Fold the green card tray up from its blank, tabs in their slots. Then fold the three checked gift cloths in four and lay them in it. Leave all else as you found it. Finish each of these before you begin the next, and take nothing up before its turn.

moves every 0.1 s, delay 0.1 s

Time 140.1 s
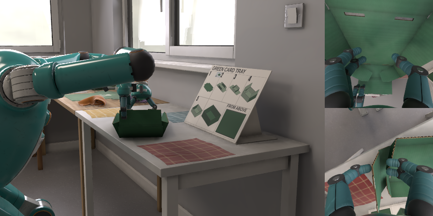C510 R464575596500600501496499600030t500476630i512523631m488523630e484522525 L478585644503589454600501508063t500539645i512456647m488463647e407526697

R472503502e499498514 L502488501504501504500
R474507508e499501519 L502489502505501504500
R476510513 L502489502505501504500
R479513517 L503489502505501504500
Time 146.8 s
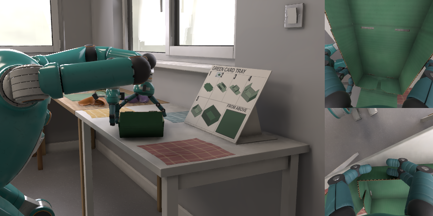C510 R452586618500600500495500600030t500476630i512523631m488523631e480527549 L477584647485598486599515505126t500602625i512398629m488398628e418518687

L499504500500500497500
L499504500500501496500
Rm500500499 L500504500500500496500
Rm500499499 L500504500500500496500
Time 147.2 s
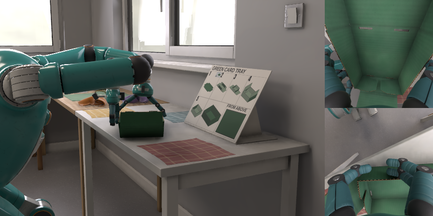C510 R452586618500600500495500600030t500476630i512523631m488523631e480527549 L477585647491598486599510505126t500602625i512398629m488397628e416518689

L500504500500500496500
L500504500500500496500
L500503500500500496500
L499503500500500497500
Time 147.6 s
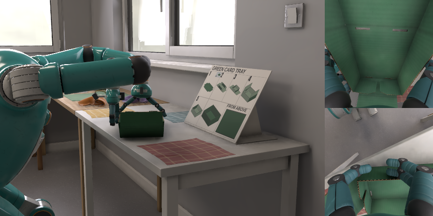C510 R452586618500600500495500600030t500476630i512523631m488523630e480527549 L477587647497599486600504505126t500602625i512397628m488397628e414519691

Lt500498501
L500501500
Li500501501
hold
Li500502501
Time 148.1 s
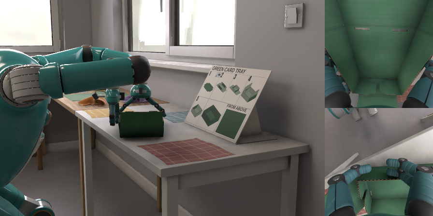C510 R452586618500600500495500600030t500476630i512523631m488523630e480527549 L477587647499599486600502505126t500601626i512397628m488397628e413519692

Lm500505503
Rm500500501 Lt500500501i500501501m500506504
L501501500
Lt500499501i500501501m500499499
